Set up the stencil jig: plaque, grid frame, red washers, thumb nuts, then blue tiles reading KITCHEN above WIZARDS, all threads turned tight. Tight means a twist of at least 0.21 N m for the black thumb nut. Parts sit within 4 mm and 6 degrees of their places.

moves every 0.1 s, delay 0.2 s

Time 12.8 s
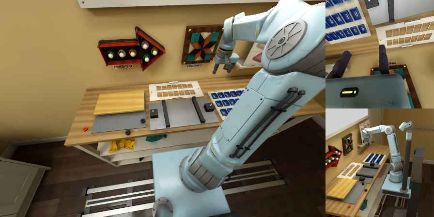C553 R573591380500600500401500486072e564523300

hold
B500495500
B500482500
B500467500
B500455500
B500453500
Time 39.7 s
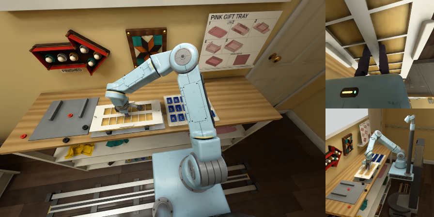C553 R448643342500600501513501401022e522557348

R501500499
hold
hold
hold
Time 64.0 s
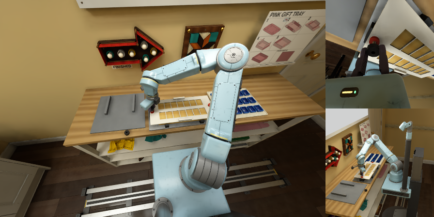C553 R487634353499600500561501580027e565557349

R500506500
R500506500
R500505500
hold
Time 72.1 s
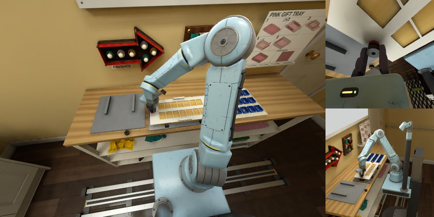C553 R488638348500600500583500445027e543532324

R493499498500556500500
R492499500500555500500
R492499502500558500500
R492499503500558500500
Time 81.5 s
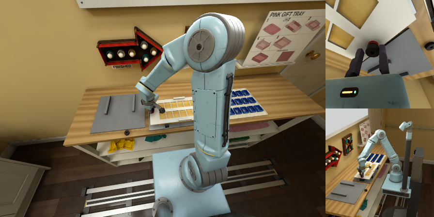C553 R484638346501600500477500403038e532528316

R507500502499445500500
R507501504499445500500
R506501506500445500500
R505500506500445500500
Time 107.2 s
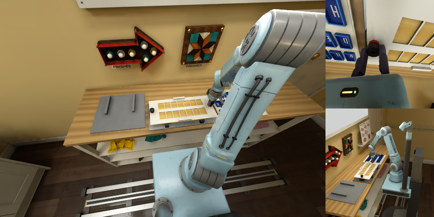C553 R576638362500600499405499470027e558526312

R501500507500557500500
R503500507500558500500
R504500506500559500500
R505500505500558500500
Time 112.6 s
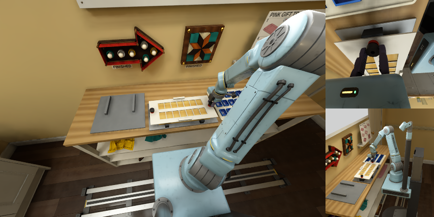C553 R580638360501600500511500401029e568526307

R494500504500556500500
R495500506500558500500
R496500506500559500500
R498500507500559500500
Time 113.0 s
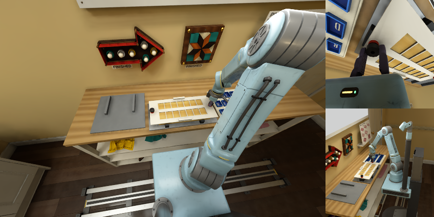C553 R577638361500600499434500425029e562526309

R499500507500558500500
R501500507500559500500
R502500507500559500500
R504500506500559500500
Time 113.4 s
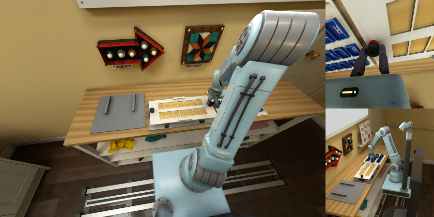C553 R576638364499600499400499502029e557526312

R505500505500559500500
R506500504500559500500
R506500503500559500500e484505511
R507500501500558500500
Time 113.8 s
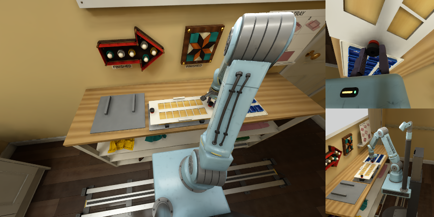C553 R577638366499600500438499578029e552528316

R507500500500557500500
R506500498500558500500
R506500497500559500500
R505500495500559500500
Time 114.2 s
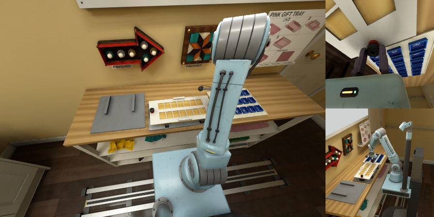C553 R581638367499600501530499595029e544530321

R504500495500558500510
R502500496500543500509
R500500497500518500500
hold
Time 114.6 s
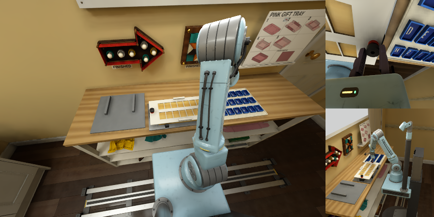C553 R583638365500600502587499549036e538532324

hold
R499501501499484500500
R498501505499461500500
R496500507500445500500
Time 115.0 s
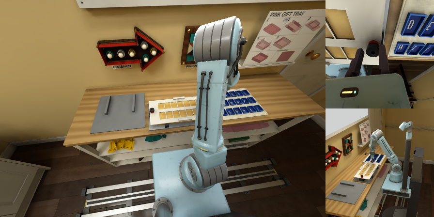C553 R583638365500600501587499549038e537533325

R495500506500441500500
R493500503500441500500
R492500502499441500500
R492500500499442500500
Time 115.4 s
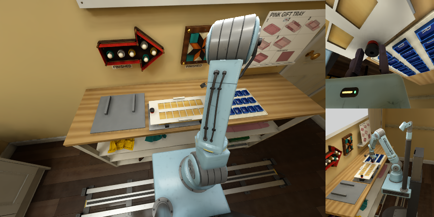C553 R581639367499600501532499595038e543531322

R492500499500443501500
R493500496500442501500
R494500495500443500500
R494500494500442500500
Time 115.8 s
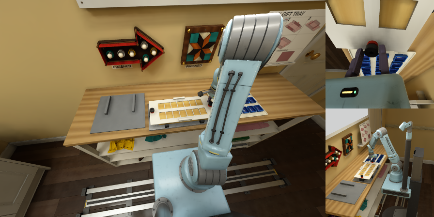C553 R577639367498600499440499580038e550528318

R496500493500442500500
R498500492500442500500
R499500492500442500500
R501500492500442500500
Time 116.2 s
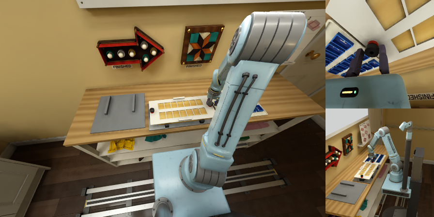C553 R575639364500600499400500505038e555527314

R503500492500441500500
R505500493500442500500
R506500494500444501500
R507500495500444501500
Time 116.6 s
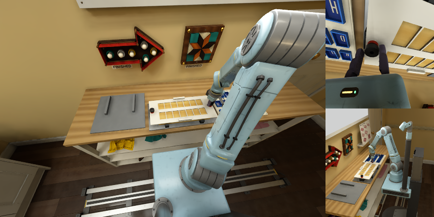C553 R576639361501600499431500427038e561526310

R508500497500444500500
R508500499500444500500
R507500501500444500500
R507500502500445500500
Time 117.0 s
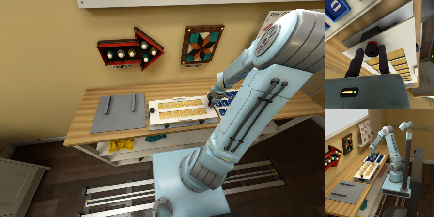C553 R579639359501600500498500400038e565526307

R507500503500445501500
R506500504500452501462
R502500504500473500500
R498500503
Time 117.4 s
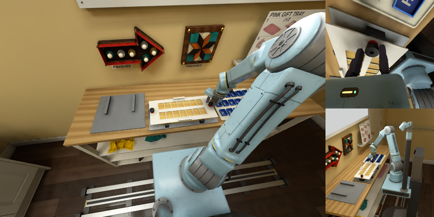C553 R582638360501600501577500436035e574527305

hold
hold
R497500498500523500500
R495500497500546500500
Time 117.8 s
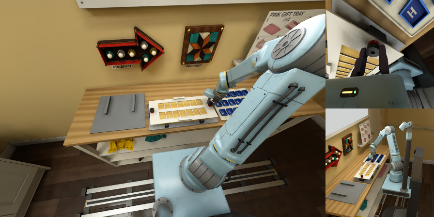C553 R582638361501600501582500442028e574528305

R494500497500555500500
R493500498500557500500
R493500500500556500500
R493500501500556500500
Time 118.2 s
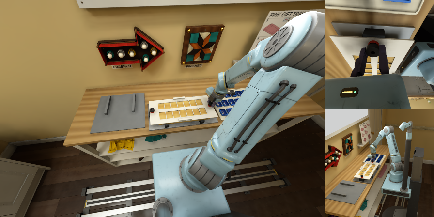C553 R580638360501600500531500405028e570526306

R493500503500556500500
R494500504500556500500
R495500505500557500500
R496500506500558500500
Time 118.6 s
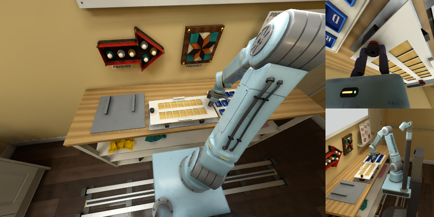C553 R577638361500600499442500418028e562526309

R497500507500559500500
R499500507500558500500
R500500507500559500500
R502500507500557500500
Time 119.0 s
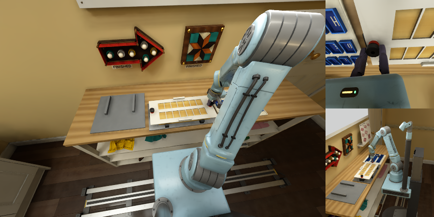C553 R576639363499600499402499482028e558526312

R503500506500557500500
R505500505500559500500
R506500504500559500500
R507500503499559500500
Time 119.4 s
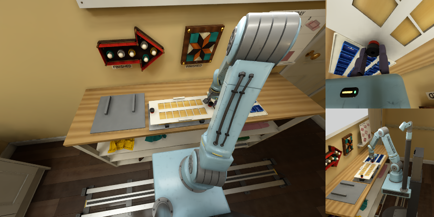C553 R577639366499600500429499571028e552528316

R507500501499558500500
R507500500500558500500
R507500498500558500500
R506500497500557500500
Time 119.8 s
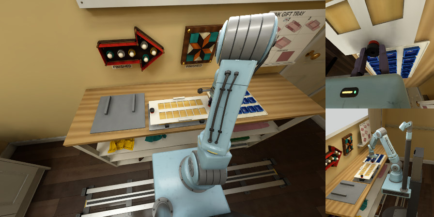C553 R580639367499600501511499599028e546530320

R505500495499558500500e479507511
R504500494499559500510
R502500495500543500500
R501500497500519500500
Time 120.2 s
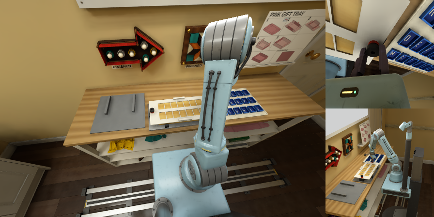C553 R582639365499600501576500565028e540532323

hold
R499500499
R498501502499484500500
R498501505499461500500
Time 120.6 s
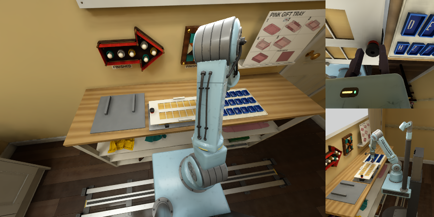C553 R583639365500600502591499541039e536533325

R496500507500445500500
R495499506500442500500
R493500503500442500500
R492500502500441501500
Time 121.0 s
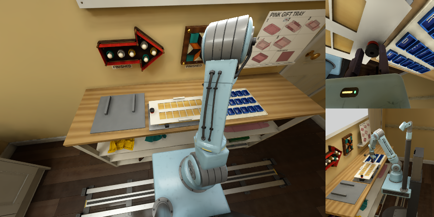C553 R582639367499600501553499585039e541532324

R492500500500441500500
R492500499500442500500
R492500496500441500500
R494500495500441500500
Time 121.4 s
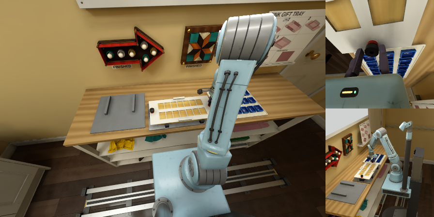C553 R578639367499600500469499595039e547529320

R494500494500442500500
R495500493499442500500
R498500491500442500500
R500500491500441500500
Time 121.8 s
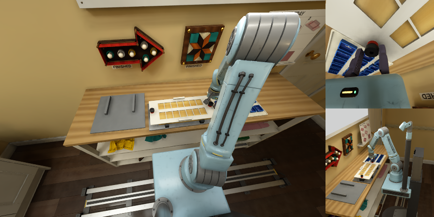C553 R576639365499600499407500537039e553528316

R502500492500442500500
R503500493500441500500
R504500493500443500500
R505500494500444500500
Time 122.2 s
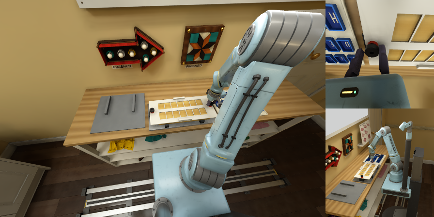C553 R576639362500600499412500452039e558526312

R507500496500445501500
R508500497500444501500
R508500499500445500500
R508500501500444500500
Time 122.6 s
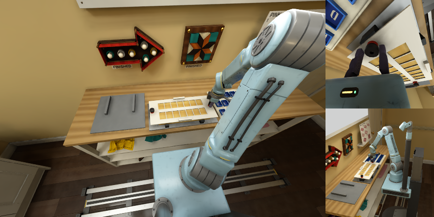C553 R578639359501600500477500403039e564526308

R508500502500445500500
R507500503500445500500
R505500504500451500462
R502500504500472500500
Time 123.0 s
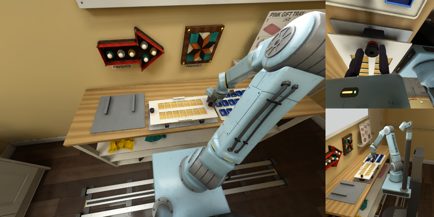C553 R582639360501600501565500424039e572527306

R499500503500492500500
hold
R499500500
hold
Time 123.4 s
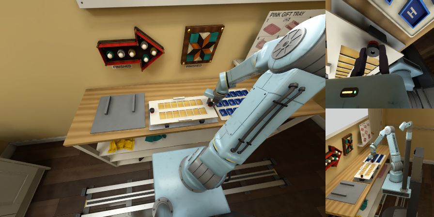C553 R582639361501600501582500442029e575528306

hold
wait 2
R497500498500523500500
R495500497500546500500
R494500497500554500500
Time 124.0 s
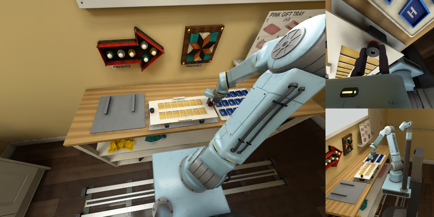C553 R582639361501600501579500439029e574528306

R493500498500556500500
R493500500500557500500
R493500501500556500500
R494500503500556500500
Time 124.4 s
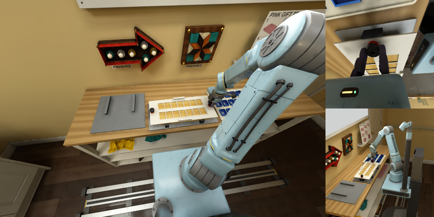C553 R580639360501600500511500401029e568526307

R494500504500556500500
R495500505500556500500
R496500506500557500500
R498500507500558499500
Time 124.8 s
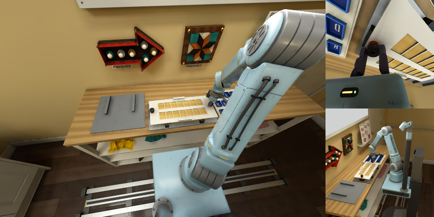C553 R577639361500600499433499426029e562526310

R499500507500558499500
R501500507500558500500
R502500507500559500500
R504500506500559500500
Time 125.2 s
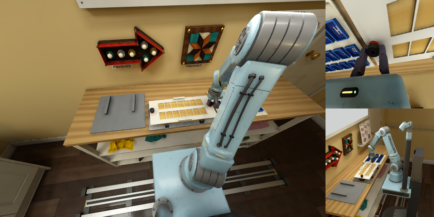C553 R576639364499600499400499502029e557527313

R505500505500558500500
R506500504500559499500
R506500503500559499500
R507500501500557500500
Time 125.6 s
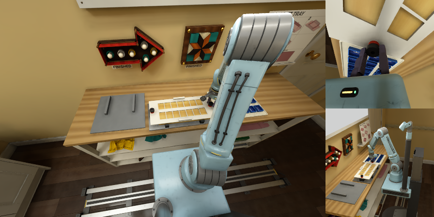C553 R577639366499600500438499579028e552528317

R507500499500557500500
R507500498500558500500
R506500497500558500500
R505500495500558500500
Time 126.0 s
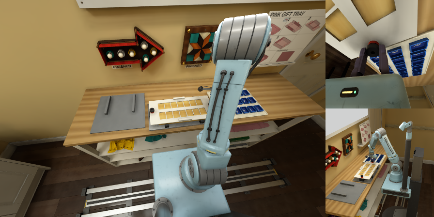C553 R581639367499600501531499595029e544530321

R504500495500557500500
R503500494500559500500e476509511
R502500493500559500500
R500500494500548500500
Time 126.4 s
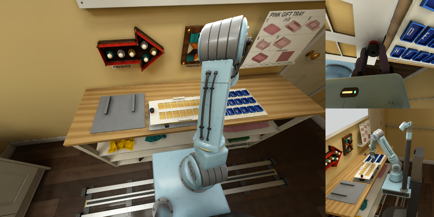C553 R582639365500600501588500548027e539532324

R500500501500486500500
hold
hold
hold
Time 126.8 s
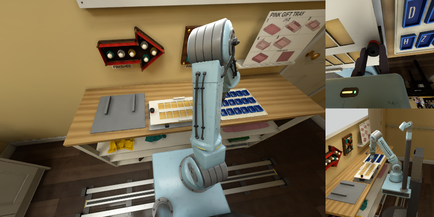C553 R583639364500600501596500527027e534534326

hold
R499500501500498500511
R500500501500498500500
hold
R499500500
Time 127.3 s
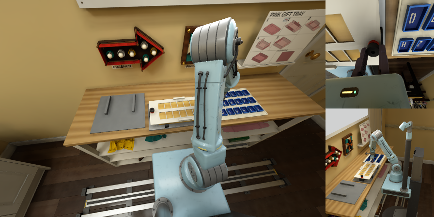C553 R583639364500600501596500529027e535534326

R500496500
R501486500500499500500
R509478501500494500519
R530483502500480500500
